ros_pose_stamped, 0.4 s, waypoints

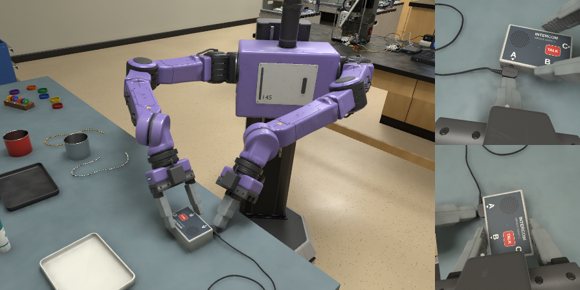R 675 -282 42, 44 37 -82, 65 -76 0, 65. L 666 -200 22, 53 -42 -74, -70 -70 -11, 0. Camera 1271 -192 578, -86 -3 -50, -5 100 2
right_pose: {position: {x: 0.6747, y: -0.2825, z: 0.0420}, orientation: {x: -0.895, y: -0.330, z: -0.282, w: 0.105}}
right_gripper: {position: 0.0646}
left_pose: {position: {x: 0.6662, y: -0.2004, z: 0.0218}, orientation: {x: 0.853, y: -0.375, z: 0.351, w: 0.090}}
left_gripper: {position: 0.0000}

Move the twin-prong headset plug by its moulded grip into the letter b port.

right_pose: {position: {x: 0.6785, y: -0.2804, z: 0.0420}, orientation: {x: -0.896, y: -0.328, z: -0.281, w: 0.103}}
right_gripper: {position: 0.0796}
left_pose: {position: {x: 0.6618, y: -0.1947, z: 0.0338}, orientation: {x: 0.897, y: -0.252, z: 0.336, w: 0.138}}
left_gripper: {position: 0.0162}
